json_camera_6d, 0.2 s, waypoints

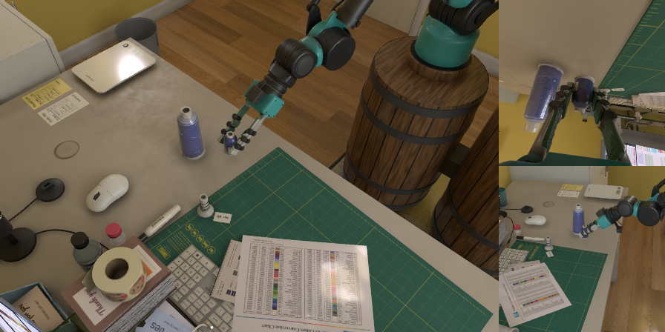R -47 -60 1023, -61 76 25, 58 63 -51, 35. Camera 834, 0 -62 -78
{"arm": {"position": [-0.047, -0.060, 1.023], "rotation": [0.544, 0.168, 0.822, 0.580, 0.633, -0.514], "gripper": 0.035}}

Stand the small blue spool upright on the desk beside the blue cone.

{"arm": {"position": [-0.074, -0.121, 1.089], "rotation": [0.588, 0.214, 0.780, 0.476, 0.688, -0.548], "gripper": 0.031}}
